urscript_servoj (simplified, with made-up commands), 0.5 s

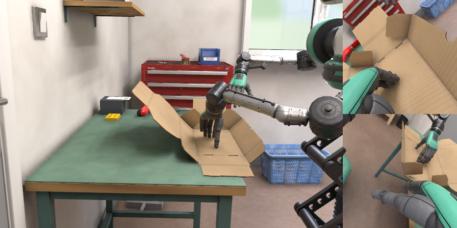R joints -16 70 20 113 103 -73 -62, 378 -341 867, 0 -2 -100, 29 96 -2, 56, tips 74 55 107, 23 121 117, 4 131 121, -16 134 108, -38 120 89. L joints 48 21 -41 79 71 -76 -55, 523 35 795, 1 -3 -100, -5 100 -3, 96, tips 15 11 122, 21 -106 124, 4 -106 125, -12 -107 121, -28 -104 102. Torso joints 235. Base. Camera 624 1189 1152, 5 -97 -22, -100 -6 2
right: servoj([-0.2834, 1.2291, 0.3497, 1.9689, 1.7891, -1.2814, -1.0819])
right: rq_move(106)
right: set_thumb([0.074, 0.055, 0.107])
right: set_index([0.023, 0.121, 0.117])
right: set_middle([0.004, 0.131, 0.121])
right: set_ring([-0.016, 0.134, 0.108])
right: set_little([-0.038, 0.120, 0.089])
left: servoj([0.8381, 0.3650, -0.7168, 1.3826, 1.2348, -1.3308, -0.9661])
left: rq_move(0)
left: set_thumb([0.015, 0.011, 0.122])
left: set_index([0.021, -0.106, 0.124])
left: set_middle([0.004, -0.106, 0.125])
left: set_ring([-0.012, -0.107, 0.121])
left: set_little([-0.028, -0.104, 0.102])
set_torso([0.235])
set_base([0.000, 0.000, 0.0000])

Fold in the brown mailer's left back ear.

right: servoj([-0.2749, 1.2354, 0.3393, 1.9632, 1.7940, -1.2783, -1.0829])
right: rq_move(0)
right: set_thumb([0.016, -0.012, 0.123])
right: set_index([0.021, 0.106, 0.124])
right: set_middle([0.004, 0.107, 0.126])
right: set_ring([-0.013, 0.107, 0.122])
right: set_little([-0.029, 0.105, 0.102])
left: servoj([0.8372, 0.3572, -0.7279, 1.3601, 1.2261, -1.3288, -0.9715])
left: rq_move(22)
left: set_thumb([0.016, 0.007, 0.123])
left: set_middle([0.004, -0.105, 0.127])
left: set_ring([-0.012, -0.107, 0.122])
set_base([0.000, 0.000, 0.0001])
